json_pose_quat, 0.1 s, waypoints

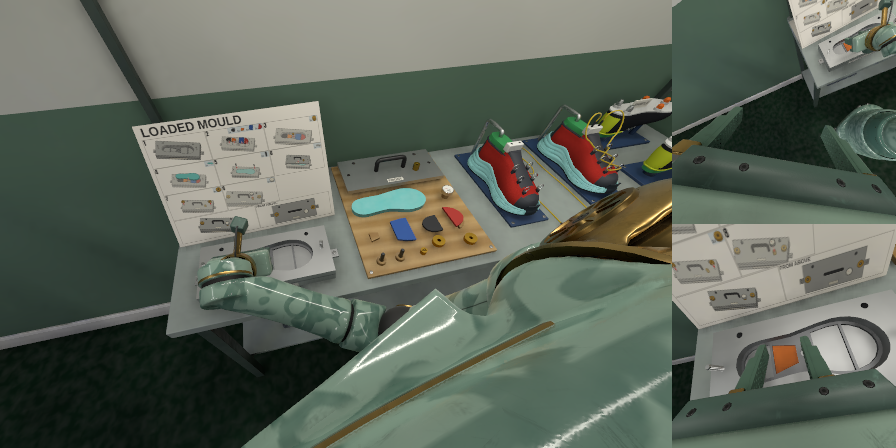R 487 -82 60, 64 -30 -71, -42 -91 1, 45. L 365 324 398, 53 -20 -83, -77 -53 -36, 110. Base. Head -37 52. Camera 109 -45 590, 49 -37 -79, -60 -80 0
{"right": {"position": [0.487, -0.082, 0.060], "rotation": [0.084, 0.904, -0.197, 0.371], "gripper": 0.045}, "left": {"position": [0.365, 0.324, 0.398], "rotation": [0.047, -0.825, 0.482, -0.291], "gripper": 0.110}, "base": [0.000, 0.000, 0.000], "head": [-0.642, 0.907]}

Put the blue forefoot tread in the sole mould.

{"right": {"position": [0.486, -0.084, 0.066], "rotation": [0.084, 0.902, -0.201, 0.372]}, "left": {"position": [0.364, 0.324, 0.399], "rotation": [0.048, -0.825, 0.482, -0.292]}, "head": [-0.630, 0.900]}
